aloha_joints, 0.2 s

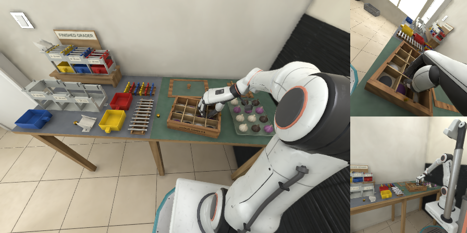R joints 11 10 112 21 84 -141, 510 66 53, 1 9 -100, 9 99 9, 0, tips 21 57 176, 33 76 178, 8 76 177, -14 61 79, -32 60 72. Torso joints 373. Base. Camera 17 168 614, 63 10 -77, 16 -99 0
[0.199, 0.168, 1.963, 0.365, 1.464, -2.462, 0.00, 0.021, 0.057, 0.176, 0.033, 0.076, 0.178, 0.008, 0.076, 0.177, -0.014, 0.061, 0.079, -0.032, 0.060, 0.072, 0.373, 0.000, 0.000, 0.000]

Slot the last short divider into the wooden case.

[0.199, 0.168, 1.964, 0.366, 1.462, -2.462, 0.00, 0.021, 0.057, 0.176, 0.033, 0.076, 0.178, 0.008, 0.076, 0.177, -0.014, 0.061, 0.079, -0.031, 0.060, 0.072, 0.373, 0.000, 0.000, 0.000]
